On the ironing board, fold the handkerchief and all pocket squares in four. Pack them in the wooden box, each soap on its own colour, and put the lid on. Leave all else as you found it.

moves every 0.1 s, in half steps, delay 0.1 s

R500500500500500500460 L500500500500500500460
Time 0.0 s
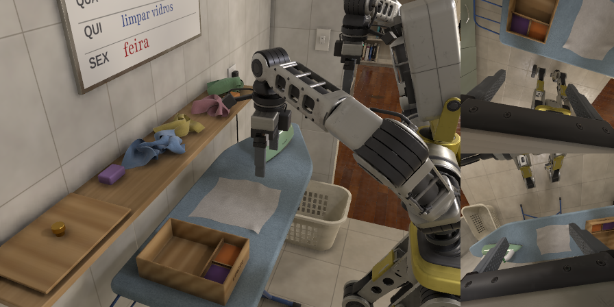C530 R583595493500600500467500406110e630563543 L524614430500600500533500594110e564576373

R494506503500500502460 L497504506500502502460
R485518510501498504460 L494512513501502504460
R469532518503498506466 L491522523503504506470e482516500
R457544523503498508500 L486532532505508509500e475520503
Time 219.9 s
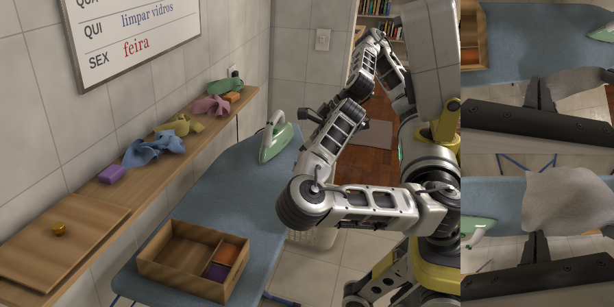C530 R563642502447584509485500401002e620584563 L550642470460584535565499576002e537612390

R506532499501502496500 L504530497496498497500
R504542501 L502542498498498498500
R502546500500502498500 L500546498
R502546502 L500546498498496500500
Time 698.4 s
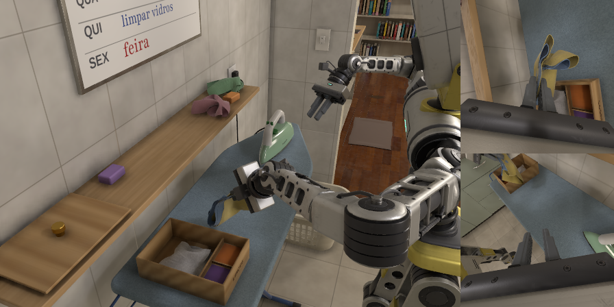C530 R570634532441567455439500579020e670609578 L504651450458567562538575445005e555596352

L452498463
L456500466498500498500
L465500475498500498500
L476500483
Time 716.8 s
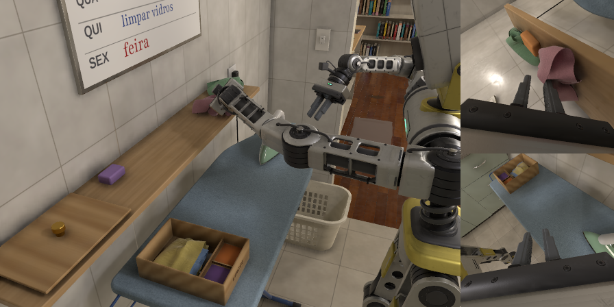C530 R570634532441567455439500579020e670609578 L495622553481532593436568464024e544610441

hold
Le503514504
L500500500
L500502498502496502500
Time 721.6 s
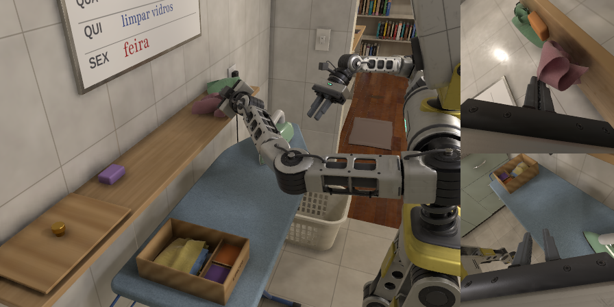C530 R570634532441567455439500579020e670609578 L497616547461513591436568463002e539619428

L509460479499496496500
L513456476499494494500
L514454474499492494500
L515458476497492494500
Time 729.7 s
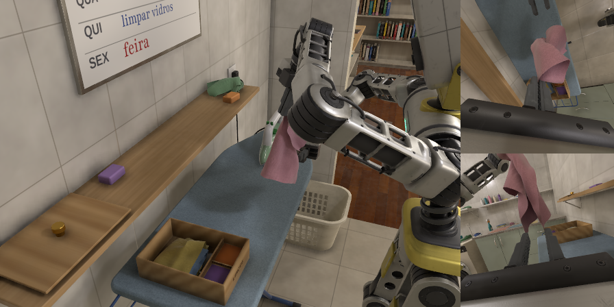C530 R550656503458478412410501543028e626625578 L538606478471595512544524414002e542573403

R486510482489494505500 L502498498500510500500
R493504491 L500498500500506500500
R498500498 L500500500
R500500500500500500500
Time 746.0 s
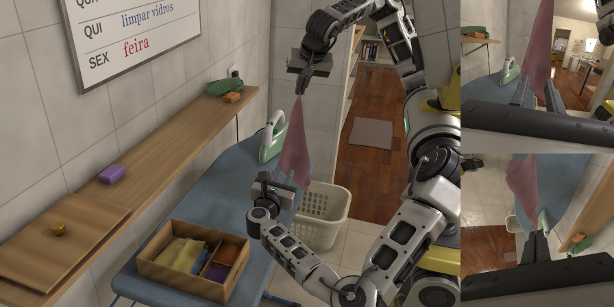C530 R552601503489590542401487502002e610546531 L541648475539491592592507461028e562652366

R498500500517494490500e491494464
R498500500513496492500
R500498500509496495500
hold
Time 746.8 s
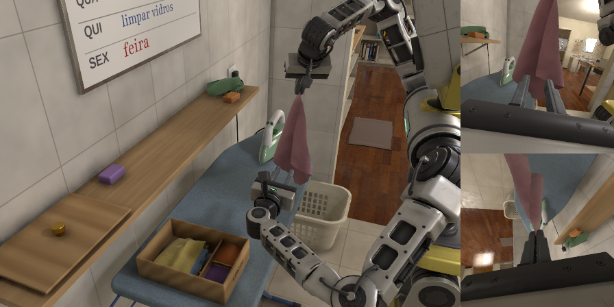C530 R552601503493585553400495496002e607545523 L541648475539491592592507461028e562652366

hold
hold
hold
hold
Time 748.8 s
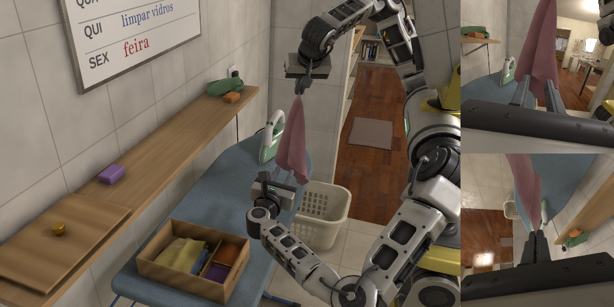C530 R552601503493585553400494496002e607545523 L541648475539491592592507461028e562652366

hold
hold
hold
hold
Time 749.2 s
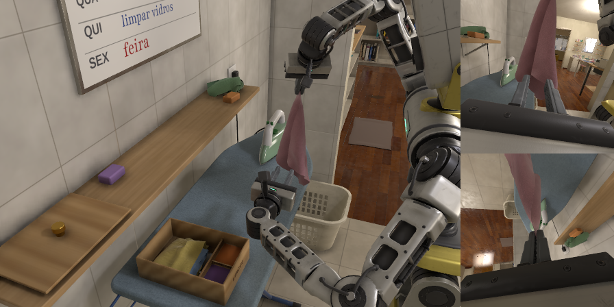C530 R552601503493585553400494496002e607545523 L541648475539491592592507461028e562652366

hold
hold
hold
hold
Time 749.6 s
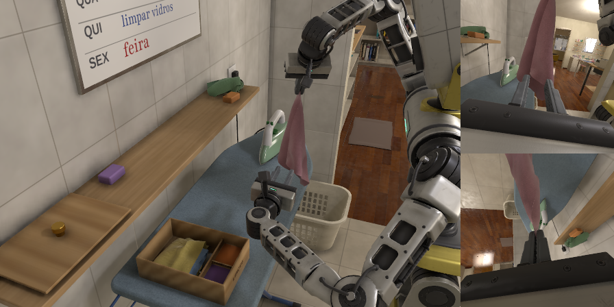C530 R552601503493585553400494496002e607545523 L541648475539491592592507461028e562652366

hold
hold
hold
hold
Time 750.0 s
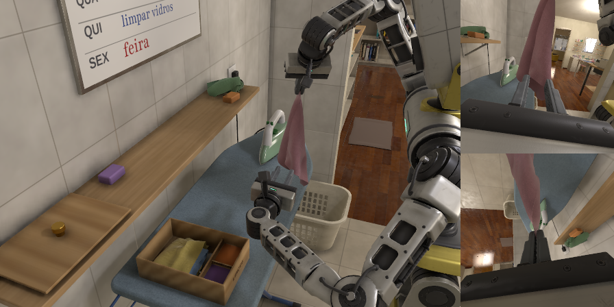C530 R552601503493585553400494496002e607545523 L541648475539491592592507461028e562652366

hold
hold
hold
hold
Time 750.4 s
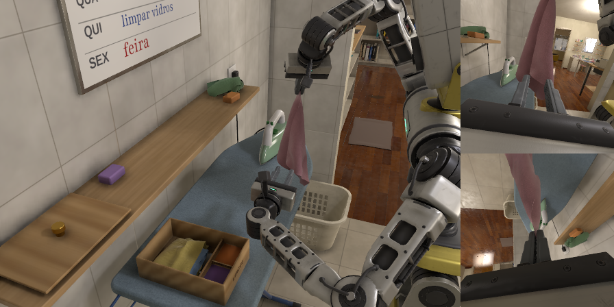C530 R552601503493585553400494496002e607545523 L541648475539491592592507461028e562652366

hold
hold
hold
hold
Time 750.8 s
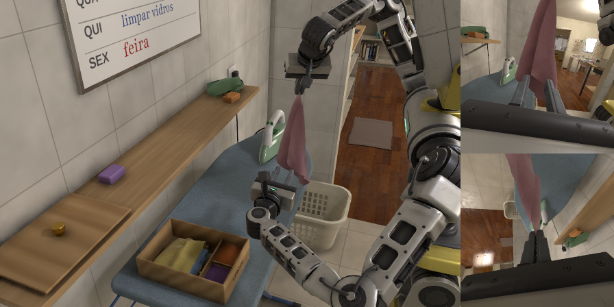C530 R552601503493585553400494496002e607545523 L541648475539491592592507461028e562652366

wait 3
R500500500500496500500
R498500500500490500500
R498498500500484500500
R498498500500478498500
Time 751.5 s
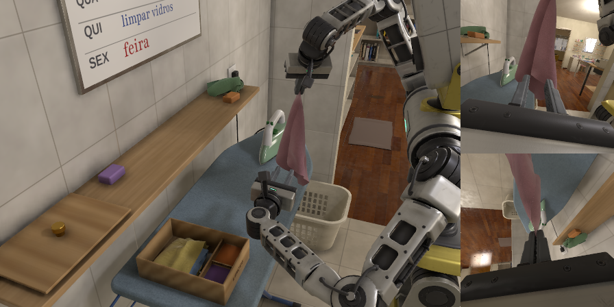C530 R551601503491585552400494493002e608545524 L541648475539491592592507461028e562652366

R496498499500474500500
R496498501500474500500
R496498501500472500500e514498516
R496498499500472500500
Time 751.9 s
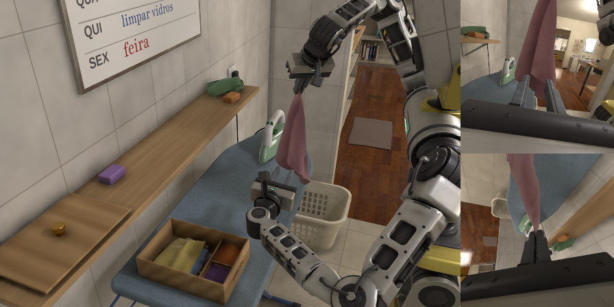C530 R551600503482585550403495475002e609545528 L541648475539491592592507461028e562652366

R498498500500472500500
R498500500500474500500
R496500499500474500500
R496500499500472500500
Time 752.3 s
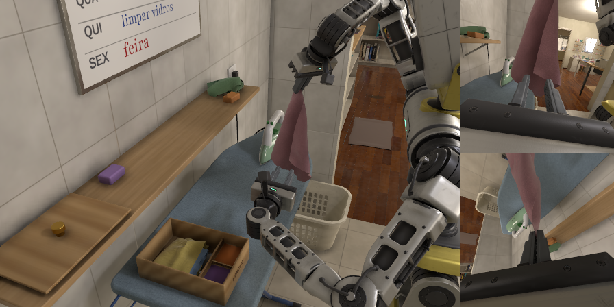C530 R550600503472585546411495455002e612545532 L541648475539491592592507461028e561652365

R496498499500472500500
R496498499500472500500
R496498501500474500500
R496500501500474500500
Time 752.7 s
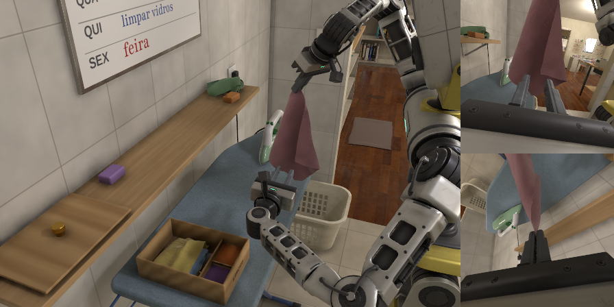C530 R549600503463585539422495438002e614547538 L541648475539491592592507461028e561652365

R496500499500472500500e511506526
R496500499500472500500
R496498501500472500500
R498498502498472498500
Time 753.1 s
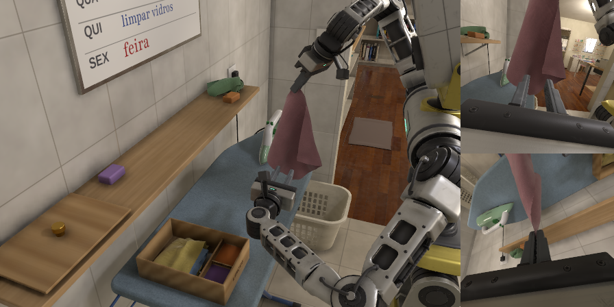C530 R548600503456584530437495423002e616548543 L541648475539491592592507461028e562651366

R496498499498474500500
R496500499500474500500
R496500499500472500500
R496498499500472500500
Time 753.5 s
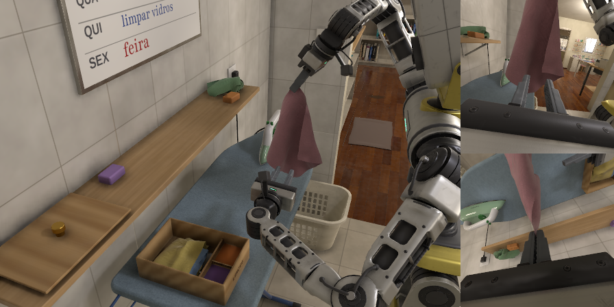C530 R548599503451585520454495412002e618552550 L541648475539491592592507461028e562652366

R498498502500472500500
R496498501500472500500e511514522
R496498499500474500500
R496498499500474500500
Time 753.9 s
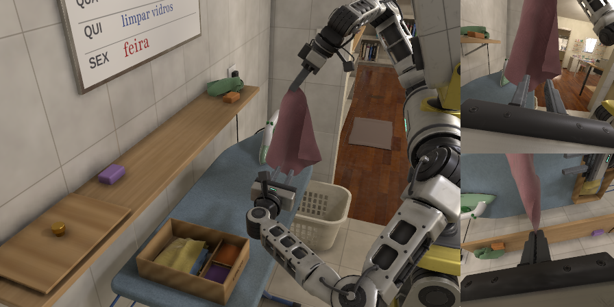C530 R547599503448585509474495404002e619556555 L541648475539491592592507461028e562652366

R496500499500472500500
R496500501500472500500
R498498502500472500500
R496498499500474500500
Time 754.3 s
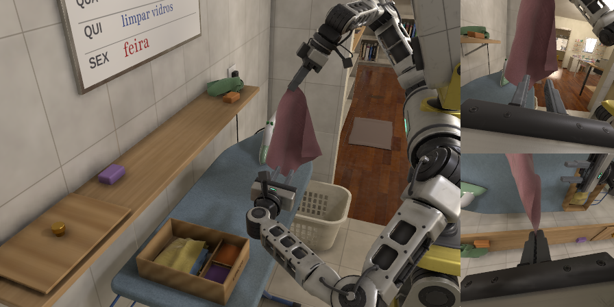C530 R546599503447585500492495400002e620560560 L541648475539491592592507461028e562652366

R496500499500474500500
R496500499500472500500
R496498499500472500500
R496498499500472500500
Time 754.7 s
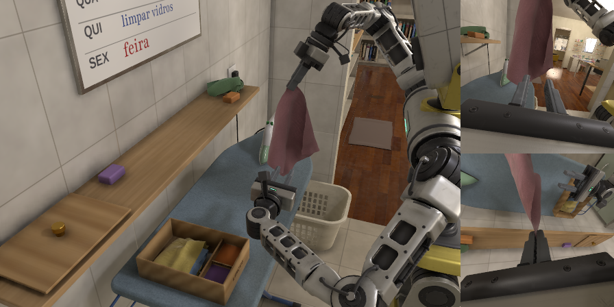C530 R545599503449585488515495401002e620565564 L541648475539491592592507461028e562652366

R496500501500472500500
R498500500498474500500e501514510
R496498499500476500500
R496498501500476500500
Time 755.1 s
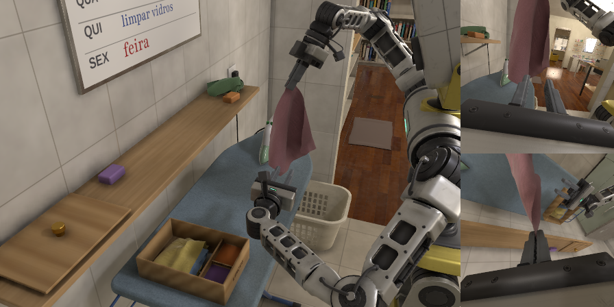C530 R544598503452585477535494407002e619569566 L541648475539491592592507461028e562652366

R498500502500482500500
R498500502500488500500
hold
R500500498500498500500
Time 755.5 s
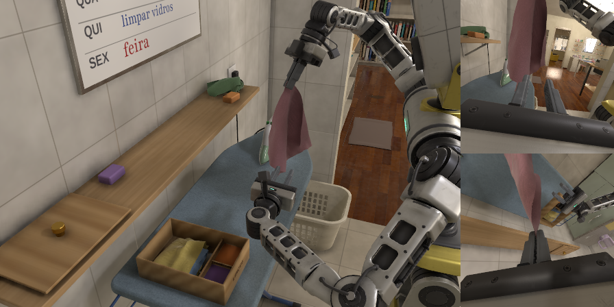C530 R544598504456585471548495412002e618571567 L541648475539491592592507461028e562652366

hold
hold
hold
hold
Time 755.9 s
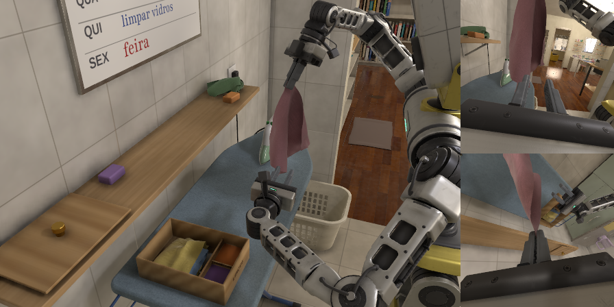C530 R544598503456585470548495413002e618571567 L541648475539491592592507461028e562652366

hold
hold
hold
hold
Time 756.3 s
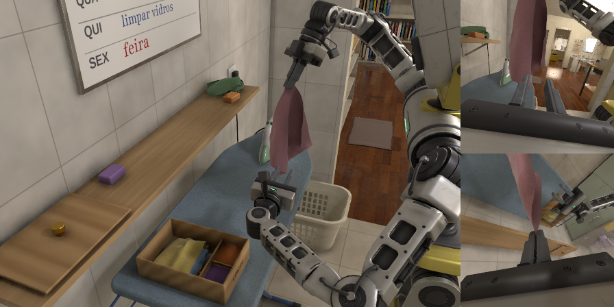C530 R544598503456585470548495413002e618571567 L541648475539491592592507461028e562652366

hold
hold
hold
hold
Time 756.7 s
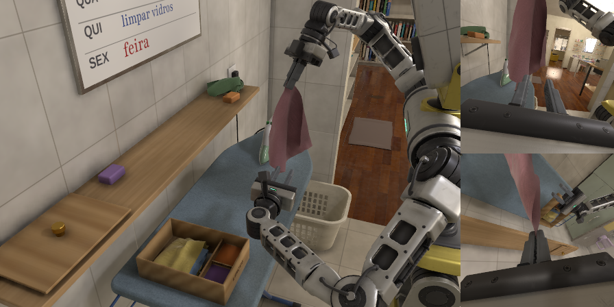C530 R544598503456585470548495413002e618571567 L541648475539491592592507461028e562652366

hold
hold
hold
hold
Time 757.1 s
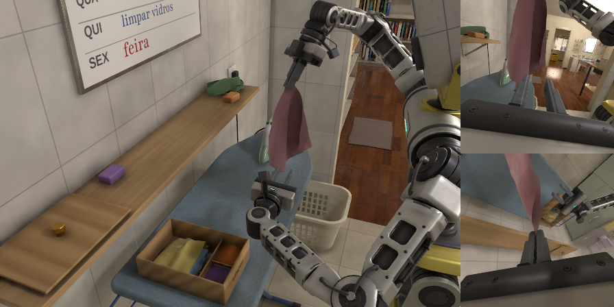C530 R544598503456585470548495413002e618571567 L541648475539491592592507461028e562652366

hold
hold
hold
hold
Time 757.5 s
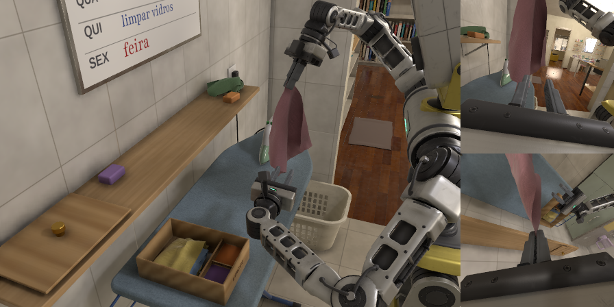C530 R544598503456585470548495413002e618571567 L541648475539491592592507461028e562652366

hold
hold
hold
hold
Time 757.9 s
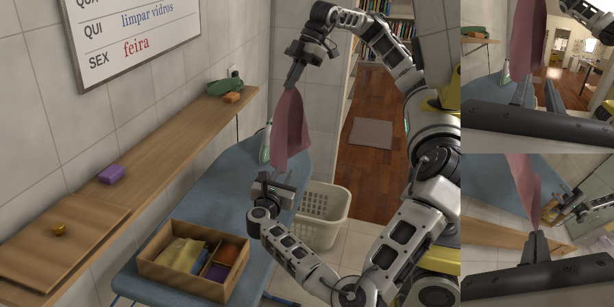C530 R544598503456585470548495413002e618571567 L541648475539491592592507461028e562652366

hold
L508502503502500498506
L515502508e509516505
L522504513504500499500e517526510
L528506516504500497500e522532515
L530508520506500497500e526534520
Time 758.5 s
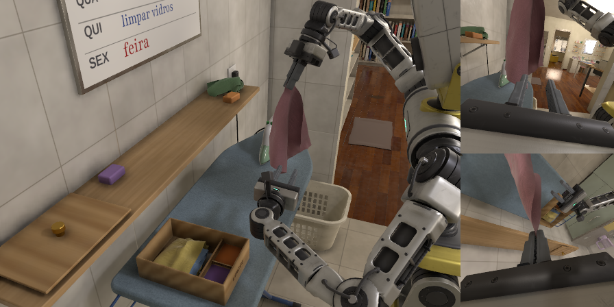C530 R544598503456585470548494413002e618571567 L544649476539489591592507461034e564655367

L529506526506500497500e519530521
L524502529504500499500
L518500531504500499500
L514500532504500499500
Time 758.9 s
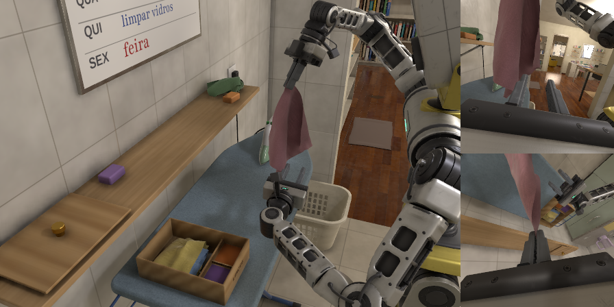C530 R544598503456585470548495413002e618571567 L550650481539485591592507461034e568661371

L513500536504500499500
L515498536504500499500
L515498536
L513496536502500498500
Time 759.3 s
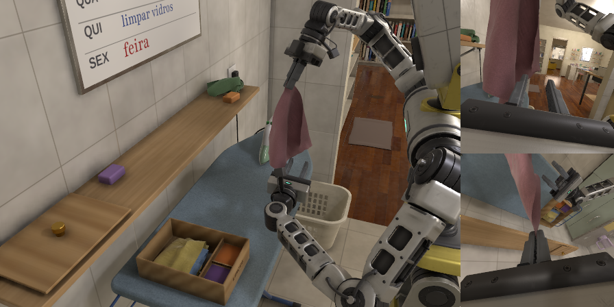C530 R544598503456585470548495413002e618571567 L554650489539481590592507462034e568664377

L510494534
L509498527502500500500
L506498519e494500513
L503498508e493498505
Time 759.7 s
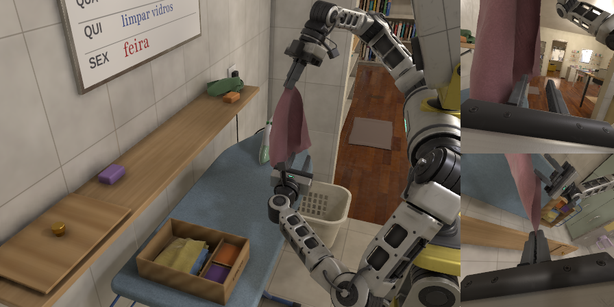C530 R544598503456585470548495413002e618571567 L556649496539480590592507462034e568666383

L502498502500500498500e496498499
hold
hold
L500500502
